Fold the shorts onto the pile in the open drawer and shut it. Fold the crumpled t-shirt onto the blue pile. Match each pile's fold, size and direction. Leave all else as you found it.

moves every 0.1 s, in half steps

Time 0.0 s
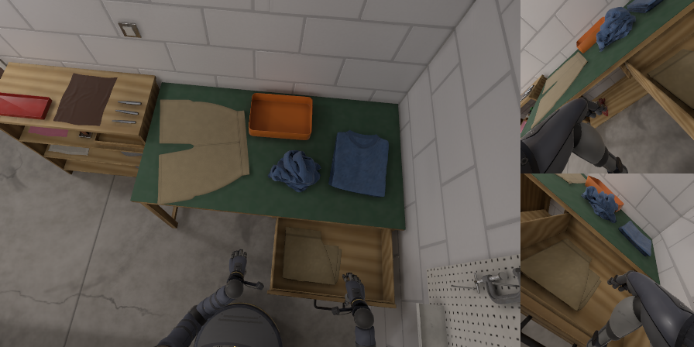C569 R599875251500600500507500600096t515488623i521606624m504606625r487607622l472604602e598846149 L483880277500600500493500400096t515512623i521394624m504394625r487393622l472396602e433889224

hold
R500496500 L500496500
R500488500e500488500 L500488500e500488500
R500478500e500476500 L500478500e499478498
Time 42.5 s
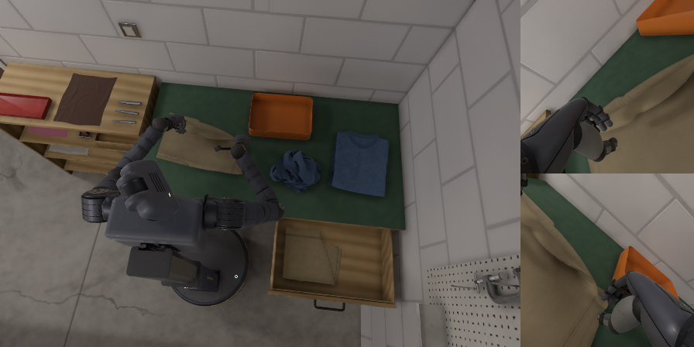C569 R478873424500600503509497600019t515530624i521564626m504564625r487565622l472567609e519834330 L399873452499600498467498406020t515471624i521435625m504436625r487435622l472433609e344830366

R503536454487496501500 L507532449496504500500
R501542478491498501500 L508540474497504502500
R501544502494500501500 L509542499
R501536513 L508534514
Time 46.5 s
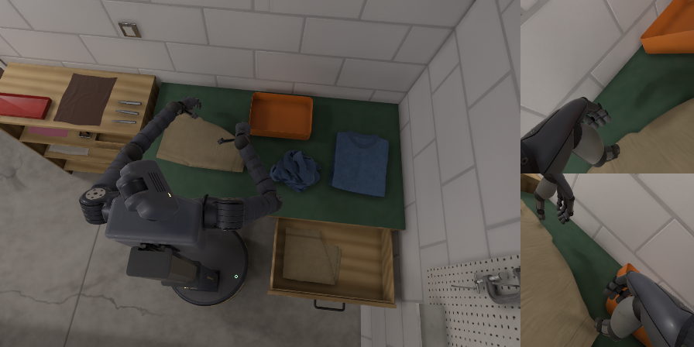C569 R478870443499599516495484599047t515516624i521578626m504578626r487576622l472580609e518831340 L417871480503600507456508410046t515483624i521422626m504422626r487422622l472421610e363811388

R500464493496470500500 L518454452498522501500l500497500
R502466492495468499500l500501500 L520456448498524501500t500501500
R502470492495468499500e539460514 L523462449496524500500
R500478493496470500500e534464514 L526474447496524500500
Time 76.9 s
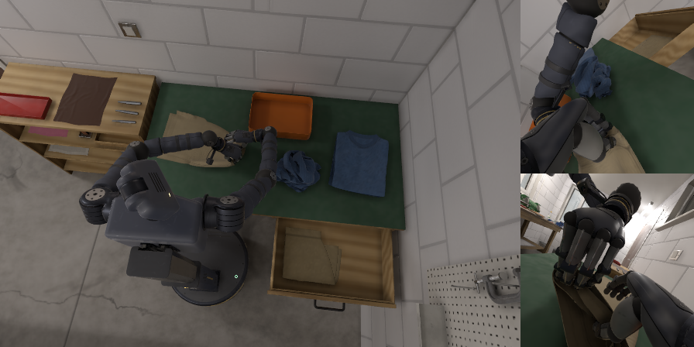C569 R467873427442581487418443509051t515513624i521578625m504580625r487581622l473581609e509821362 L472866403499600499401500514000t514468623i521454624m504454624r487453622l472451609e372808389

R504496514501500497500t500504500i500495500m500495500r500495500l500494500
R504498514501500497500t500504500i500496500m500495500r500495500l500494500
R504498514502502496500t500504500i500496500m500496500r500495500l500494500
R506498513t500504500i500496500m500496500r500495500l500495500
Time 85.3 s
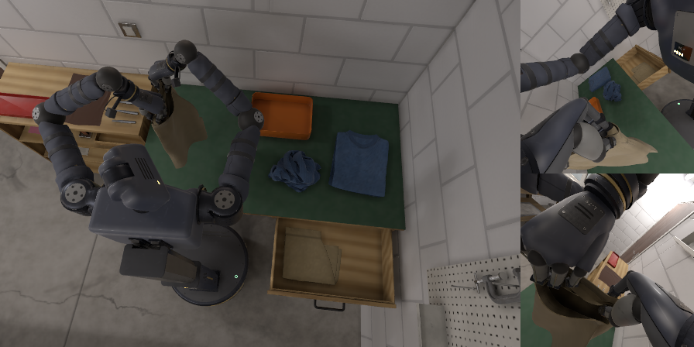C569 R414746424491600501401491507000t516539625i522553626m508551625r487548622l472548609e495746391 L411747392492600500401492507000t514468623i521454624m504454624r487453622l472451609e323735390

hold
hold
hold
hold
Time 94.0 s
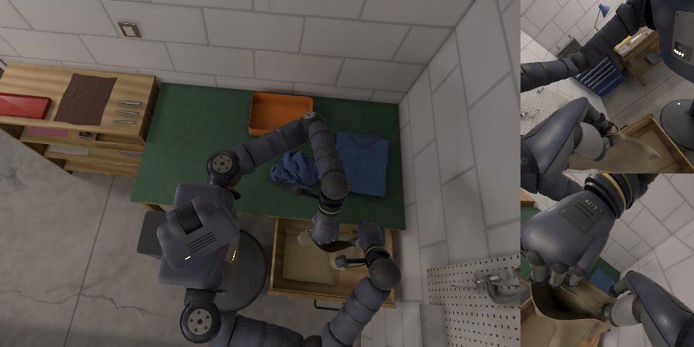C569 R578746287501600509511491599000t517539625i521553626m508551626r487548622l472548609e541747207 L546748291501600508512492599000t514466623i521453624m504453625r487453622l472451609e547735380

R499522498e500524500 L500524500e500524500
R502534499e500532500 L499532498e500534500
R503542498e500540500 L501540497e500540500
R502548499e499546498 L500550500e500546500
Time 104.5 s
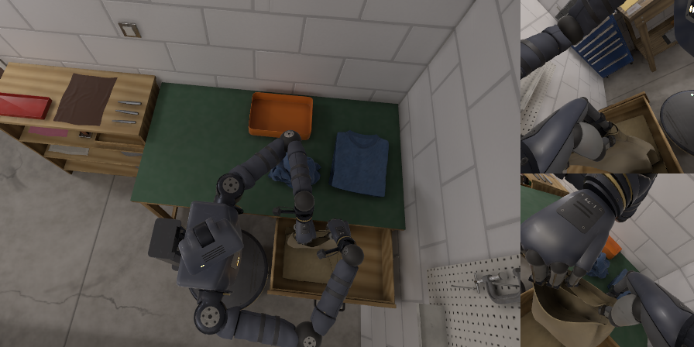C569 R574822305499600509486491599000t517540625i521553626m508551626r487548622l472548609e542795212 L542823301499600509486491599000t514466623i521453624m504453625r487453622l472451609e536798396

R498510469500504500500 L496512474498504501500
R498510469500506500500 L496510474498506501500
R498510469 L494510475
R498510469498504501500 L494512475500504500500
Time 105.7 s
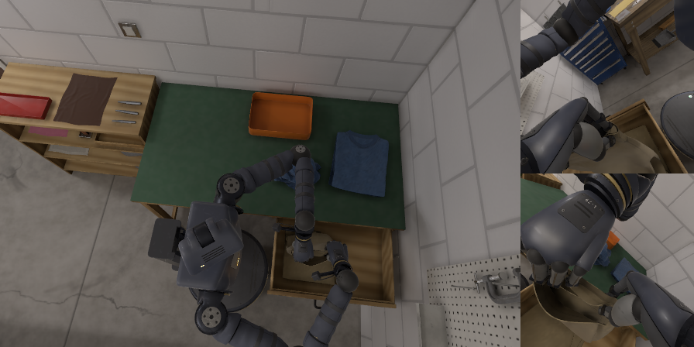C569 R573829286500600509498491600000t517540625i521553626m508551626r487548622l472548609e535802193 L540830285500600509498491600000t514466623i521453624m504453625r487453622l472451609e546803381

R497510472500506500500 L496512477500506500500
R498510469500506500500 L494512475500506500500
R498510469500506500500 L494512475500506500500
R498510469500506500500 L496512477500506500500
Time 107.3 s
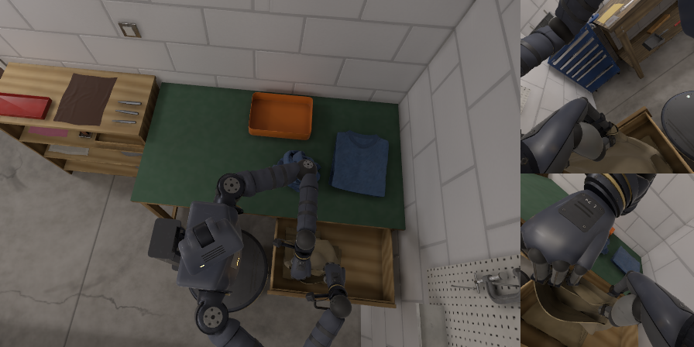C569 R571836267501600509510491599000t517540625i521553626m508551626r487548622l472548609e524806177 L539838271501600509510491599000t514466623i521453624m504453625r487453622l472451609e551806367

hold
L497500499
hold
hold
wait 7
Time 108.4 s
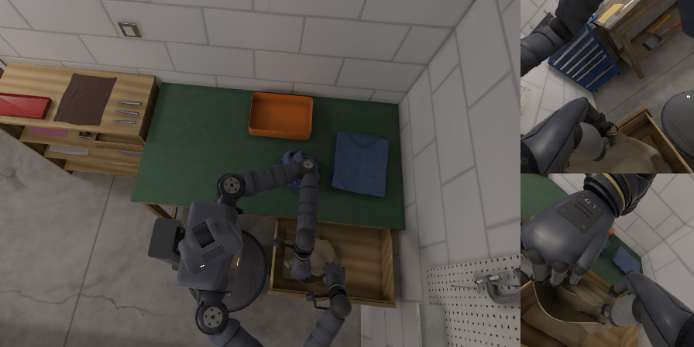C569 R570836267501600509510491599000t517540625i521553626m508551626r487548622l472548609e524806177 L538838271501600509510491599000t514466623i521453624m504453625r487453622l472451609e551806367

R501492506 L499494505
R503486512 L500488512
R504478519 L501480521
R504472526e516480516 L502474527
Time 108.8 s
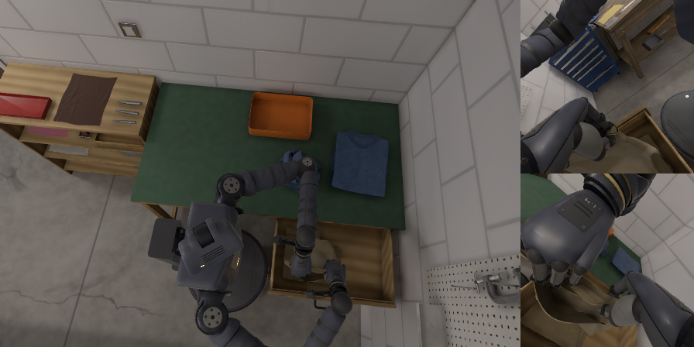C569 R571834269501600509510491599000t517540625i521553626m508551626r487548622l472548609e525805179 L539835273501600509510491599000t514466623i521453624m504453625r487453622l472451609e551805369

R505466532 L504468530499498503500
R508464537499498498500 L505466532
R511462538 L507466535
R513462537 L510466536500498500500
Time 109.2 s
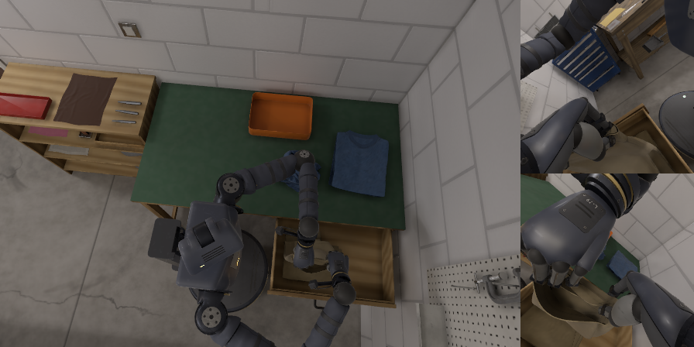C569 R572827277501600508509491599000t517540625i521553626m508551626r487548622l472548609e530801185 L540828280500600508509492599000t514466623i521453624m504453625r487453622l472451609e549801375

R513464537500498500500 L509466534
R514466538 L509468534
R515466540 L512468535503498501500
R517466539500500500500 L513468537
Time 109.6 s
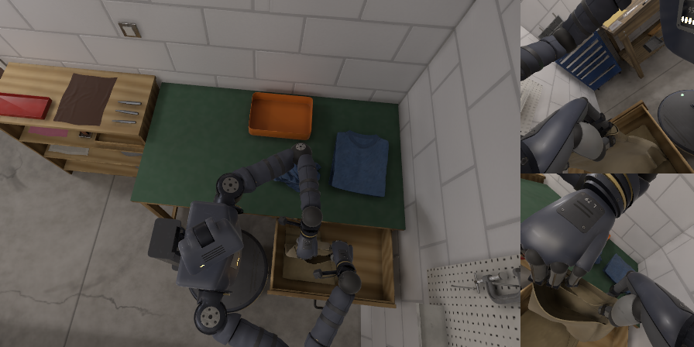C569 R576819286501600508508492599000t517540625i521553626m508551626r487548622l472548609e536796193 L543820289500600509508491599000t514466623i521453624m504453625r487453622l472451609e546798382

R518466538500498500500 L514470536500498500500
R518466538 L516470535500496500500
R522466536500498500500 L520470533
R525468534500496500500e515472545 L520472530500498500500e492494510
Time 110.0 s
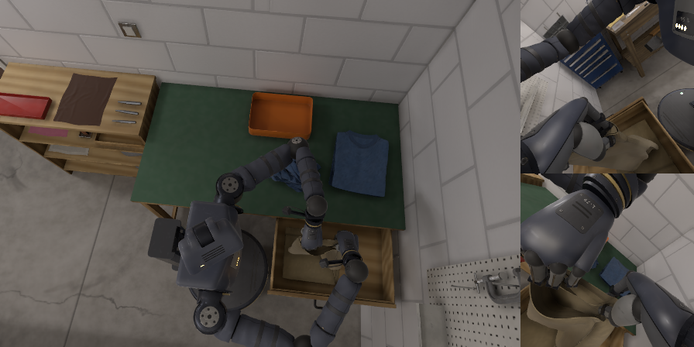C569 R580812295500600508506492599000t517540625i521553626m508551626r487548622l472548609e540792203 L547813296500600509506491599000t514466623i521453624m504453625r487453622l472451609e543795387

R528470535 L525472529500496500500e488486519
R528472535501498497500 L527476530501496502500
R531476535501496497500 L530480534501496502500
R533482536 L531484533500496500500
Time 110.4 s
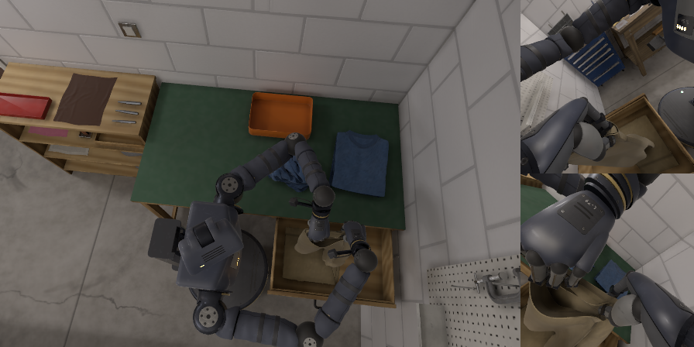C569 R586807302501600509503491600000t517540625i521553626m508551626r487548622l472548609e543787213 L554808303500600509503492600000t514466623i521453624m504453625r487453622l472451609e540793391

R538488536500498500500 L536490532
R539496535500498500500 L538498533500498500500
R541500534500498500500e503476563 L540504532
R542500531e498470562 L538504528
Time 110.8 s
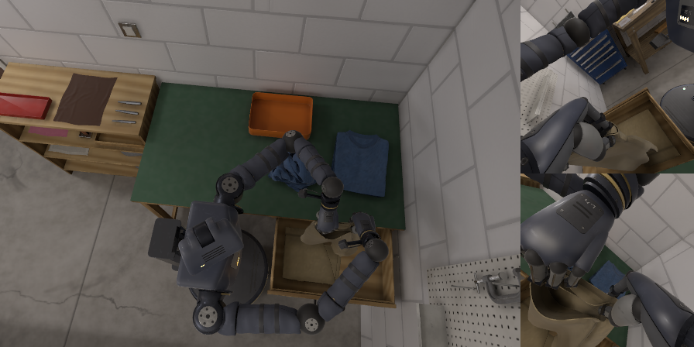C569 R595806310500600508501492600000t517540625i521553626m508551626r487548622l472548609e544783227 L562808310500600508502492600000t514466623i521453624m504453625r487453622l472451609e538794394

R538500524e498470559 L535504523502498499500
R534502517e496478556 L532506518
R526502512e495484550 L524506513
R517502509499498498500e491490540 L515506510501498502500
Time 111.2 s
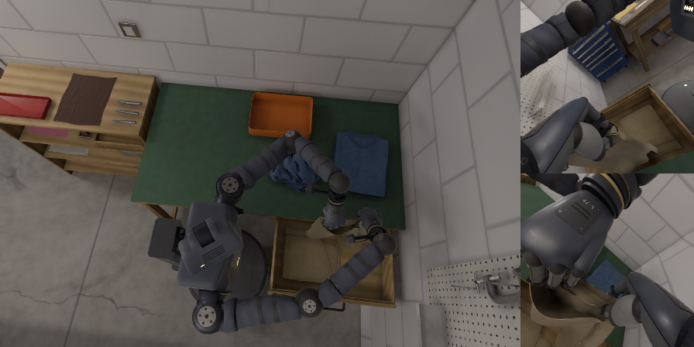C569 R601807314500600508501492600000t517540625i521553626m508551626r487548622l472548609e543779239 L568809314500600508501492600000t514466623i521453624m504453625r487453622l472451609e537794395

R509498504e495492522 L508502505
hold
hold
hold
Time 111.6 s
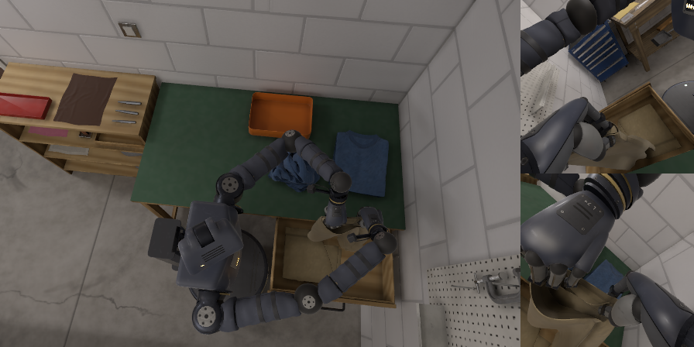C569 R602807315501600508500492600000t517540625i521553626m508551626r487548622l472548609e542778242 L569809315499600508501492600000t514466623i521453624m504453625r487453622l472451609e537794395

hold
hold
hold
R501498497
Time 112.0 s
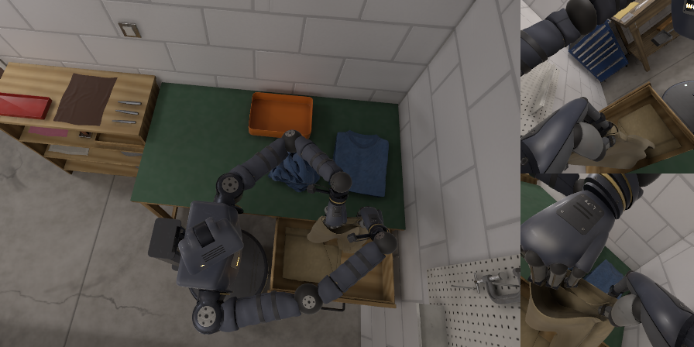C569 R602807315501600508500492600000t517540625i521553626m508551626r487548622l472548609e542778242 L570809315499600508501492600000t514466623i521453624m504453625r487453622l472451609e537794395

hold
hold
hold
hold
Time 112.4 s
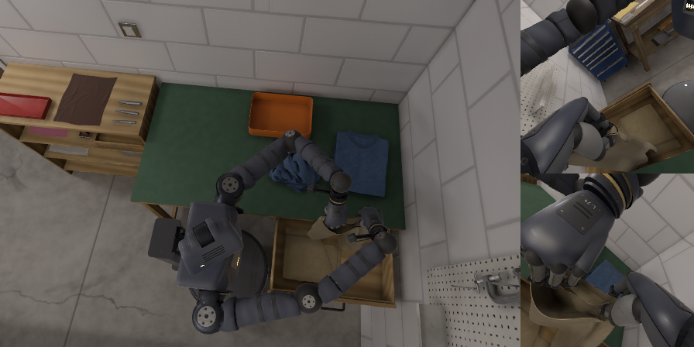C569 R602807315501600508500492600000t517540625i521553626m508551626r487548622l472548609e542778243 L570809315500600509501491600000t514466623i521453624m504453625r487453622l472451609e537794395

hold
hold
hold
hold
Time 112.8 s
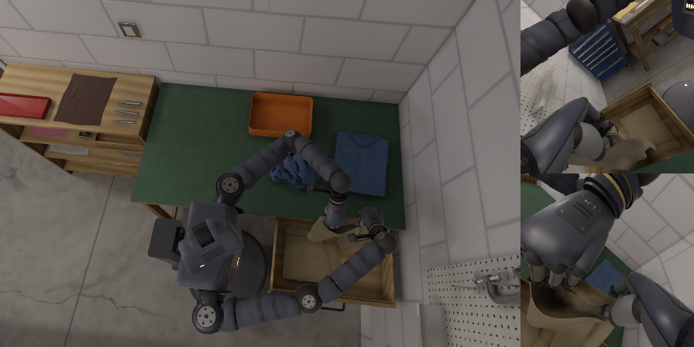C569 R602807315501600508500492600000t517540625i521553626m508551626r487548622l472548609e542778243 L570809315500600509501491600000t514466623i521453624m504453625r487453622l472451609e537794395

hold
hold
hold
hold
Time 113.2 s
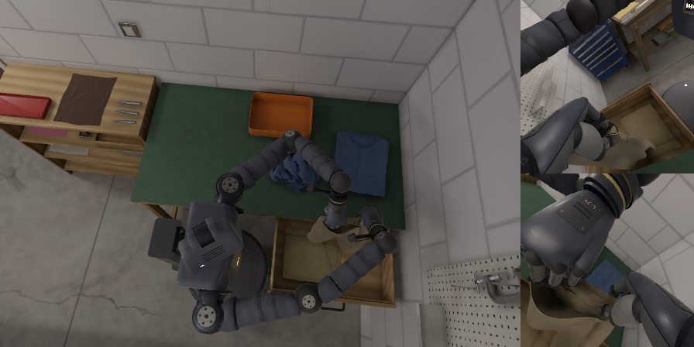C569 R602807315501600508500492600000t517540625i521553626m508551626r487548622l472548609e542778243 L570809315500600509501491600000t514466623i521453624m504453625r487453622l472451609e537794395

hold
hold
hold
hold
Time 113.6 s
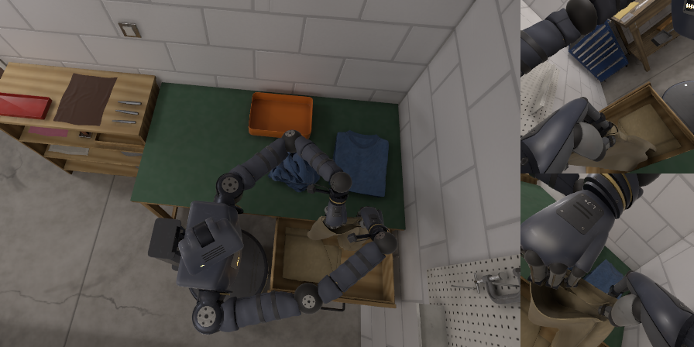C569 R602807315501600508500492600000t517540625i521553626m508551626r487548622l472548609e542778243 L570809315500600509501491600000t514466623i521453624m504453625r487453622l472451609e537794395

hold
R500504496 L498506497
R499508494 L497512495
R499514491e501502483 L496518493
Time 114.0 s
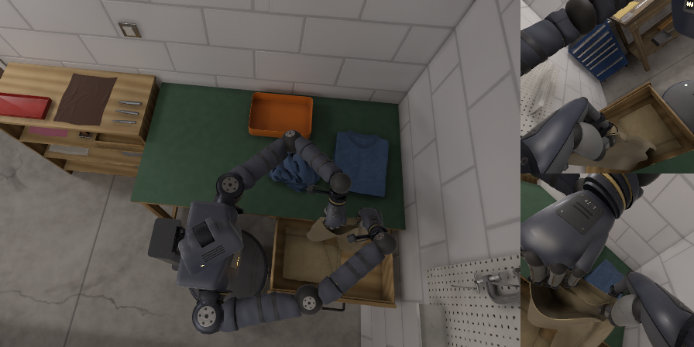C569 R602809314500600508500492600000t517540625i521553626m508551626r487548622l472548609e543778242 L569810314499600509501491600000t514466623i521453624m504453625r487453622l472451609e537795395

R499520491503500501500e504504479 L498522492500498500500
R498522489 L497524490
R496524486501498502500 L493526488502496499500
R493526485 L491526485
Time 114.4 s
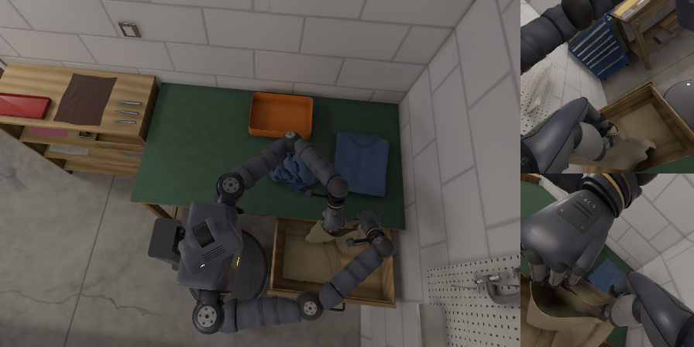C569 R601814312500600509499491600000t517540625i521553626m508551626r487548622l472548609e543780237 L569815312500600509499491600000t514466623i521453624m504453625r487453622l472451609e537797395

R491524485500496500500 L488526484500496500500
R483520487500496500500 L480522482500496500500
R478516487500496500500 L476518484500496500500
R475514489 L473516486500496500500
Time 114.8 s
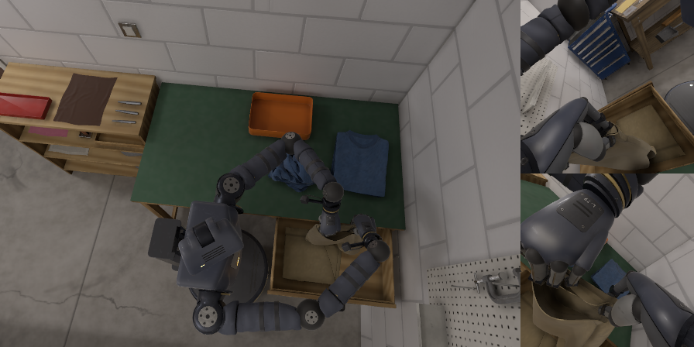C569 R598818310500600509496491600000t517540625i521553626m508551626r487548622l472548609e544783230 L565819309500600509496491600000t514466623i521453624m504453625r487453622l472451609e537799395

R473512490500498500500 L471514487500496500500
R472508489500496500500 L469512488501496502500
R470508490 L469510488501496502500
R470506492501498502500 L468506489
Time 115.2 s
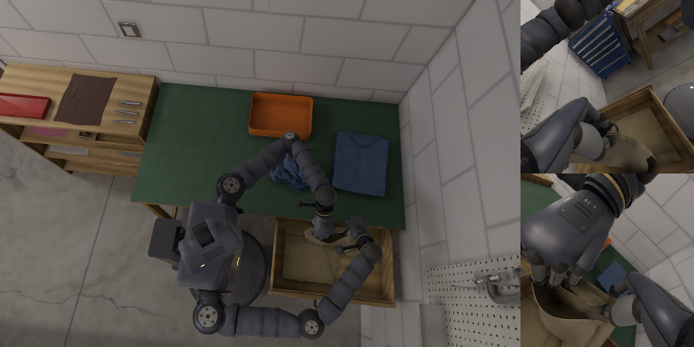C569 R592820309500600509494491599000t517540625i521553626m508551626r487548622l472548609e544785223 L560822307500600509494491599000t514466623i521453624m504453625r487453622l472451609e536800395

R470504492 L467504492500498500500
R469502495500498500500 L468504494
R467500496 L466504495500498500500
R467500496 L465504496
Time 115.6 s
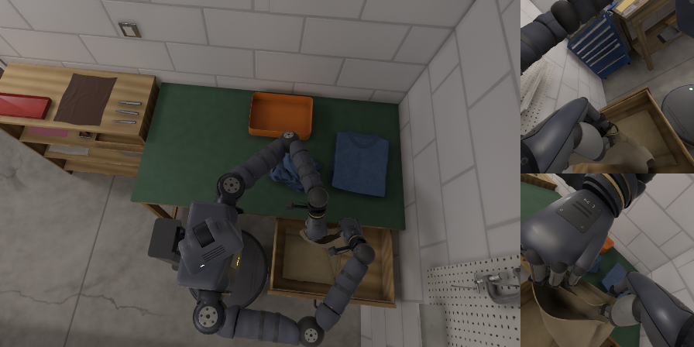C569 R585821308500600509493491599000t517540625i521553626m508551626r487548622l472548609e543786217 L553822305500600509493491599000t514466623i521453624m504453625r487453622l472451609e535800397

R467502496 L465502496
R468502498 L467502496
R468500498498498501500 L467502496501498502500
R468500498 L466502497e495492510
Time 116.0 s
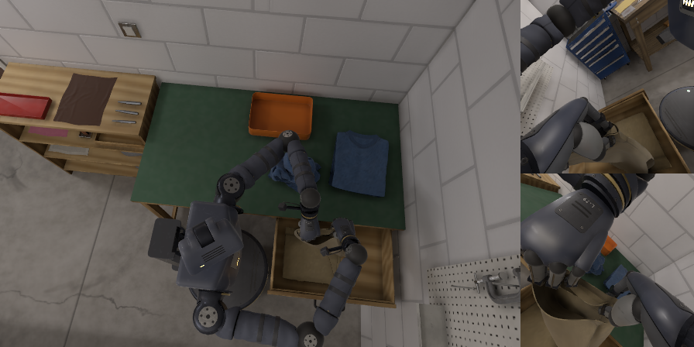C569 R578821308499600509492491599000t517540625i521553626m508551626r487548622l472548609e543786213 L546823305500600509492491599000t514466623i521453624m504453625r487453622l472451609e534800398

R468500498 L466502497
R468500498 L466502497
R469500495500498500500e494492483 L467502496498498501500
R469500495 L466502495
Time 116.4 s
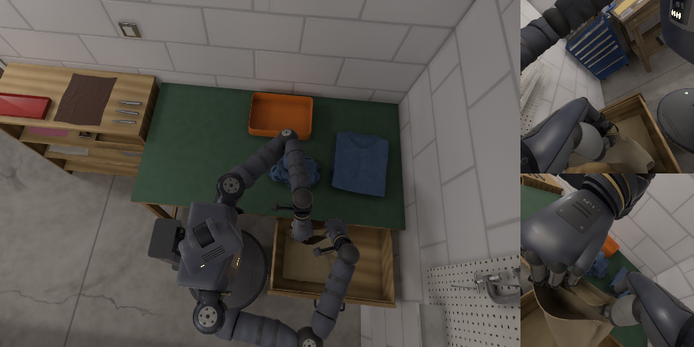C569 R572822307500600509492491599000t517540625i521553626m508551626r487548622l472548609e542785210 L540823304500600509491491599000t514466623i521453624m504453625r487453622l472451609e533799399

R469500495 L468500494500498500500
R475500489 L472502489
R480504482 L477506481
R487506475501502502500 L485508474501502502500
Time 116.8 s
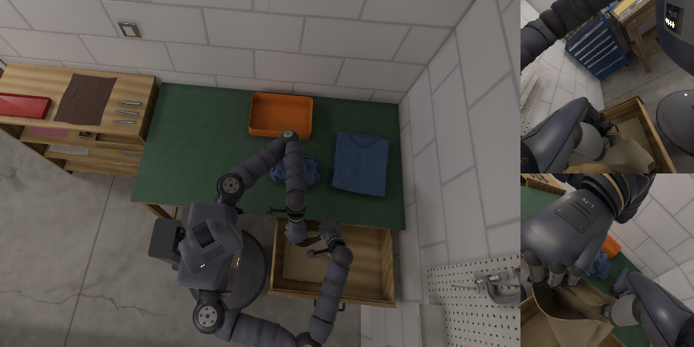C569 R566822305499600509491491599000t517540625i521553626m508551626r487548622l472548609e540785206 L534824302500600509491491599000t514466623i521453624m504453625r487453622l472451609e535799397

R495508468501504502500 L492508472501504502500e521496476
R498508466500504500500 L497508472500504500500e520500474
R498508469500504500500 L495510473498504501500e518506475
R498508469500504500500 L496510474498504501500
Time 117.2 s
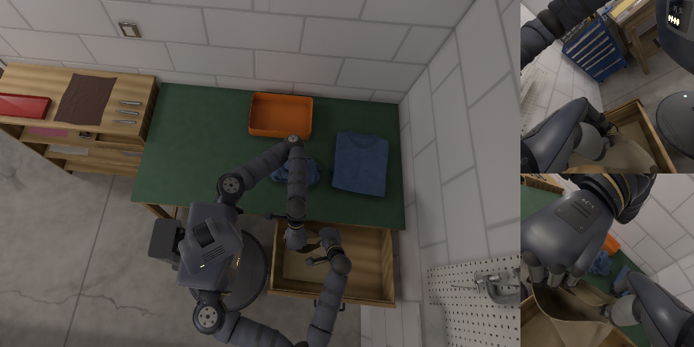C569 R566824298500600509494491599000t517540625i521553626m508551626r487548622l472548609e538786199 L534826296500600509494491599000t514466623i521453624m504453625r487453622l472451609e539799392

R499506468500504500500 L496508474500504500500
R499506468500504500500 L498508473500504500500
R499508468500504500500 L498508473500504500500
R498508469500504500500 L496510474500504500500
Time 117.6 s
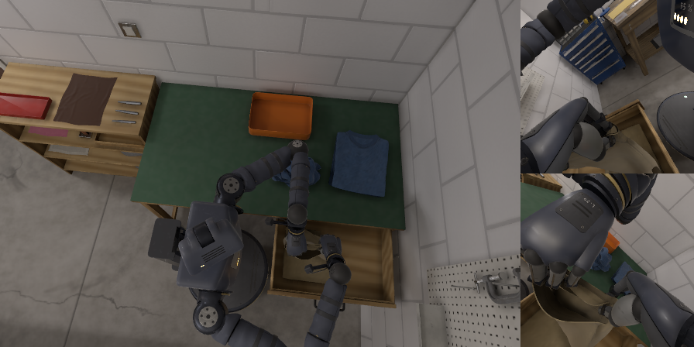C569 R566826292500600509497491600000t517540625i521553626m508551626r487548622l472548609e536787193 L534827290500600509497491600000t514466623i521453624m504453625r487453622l472451609e543800386

R499508471500504500500 L497510476500504500500
R500508469500504500500 L497510476501504502500
R500510469498504501500 L499512475501504502500
R502510468498506501500 L501512474500504500500
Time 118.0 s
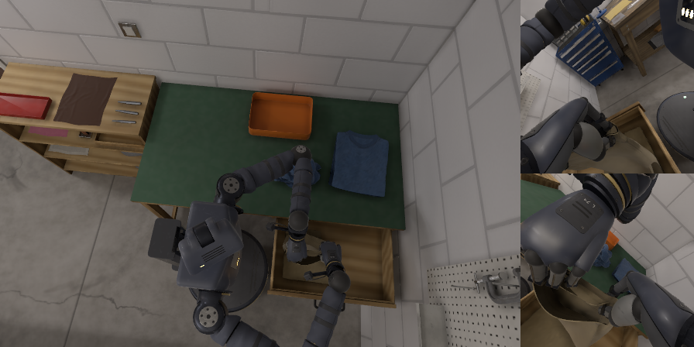C569 R566828285500600509501491600000t517540625i521553626m508551626r487548622l472548609e533789188 L534829285500600510500490600000t514466623i521453624m504453625r487453622l472451609e546802381

R502510468500506500500 L501512474500504500500
R503510470500504500500 L502512476498504501500
R503510470500504500500 L502514476498506501500
R505512469500504500500e485502479 L504514476
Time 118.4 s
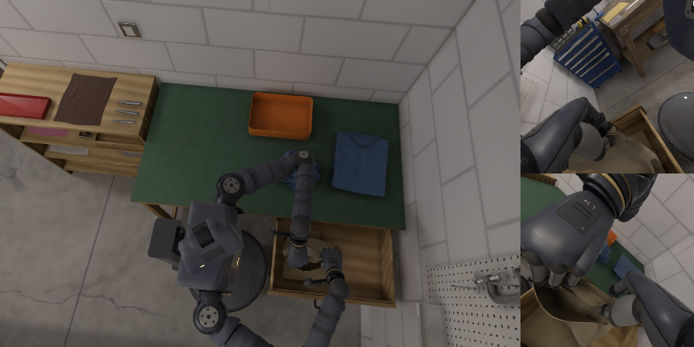C569 R567830280501600509504491600000t517540625i521553626m508551626r487548622l472548609e530791183 L535832281500600509504491600000t514466623i521453624m504453625r487453622l472451609e548804376

R506512471500504500500 L504514476500504500500
R506512471500506500500 L504514476500504500500
R506512471500506500500 L504514476500504500500
R506510475500504500500 L504514479500504500500
